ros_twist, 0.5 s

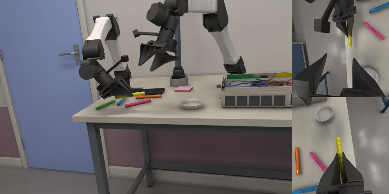R 454 -127 82, -1 62 -79, 100 2 0, 14. L 459 -51 190, 35 -32 -88, -84 31 -45, 75. Camera 1396 209 332, -93 -27 -26, -25 96 -10

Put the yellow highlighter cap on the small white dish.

right_twist: {linear: {x: 0.037, y: 0.037, z: 0.113}, angular: {x: 0.24, y: 0.12, z: -0.25}}
right_gripper: {position: 0.004}
left_twist: {linear: {x: 0.000, y: 0.000, z: 0.000}, angular: {x: 0.00, y: 0.00, z: 0.00}}
left_gripper: {position: 0.075}
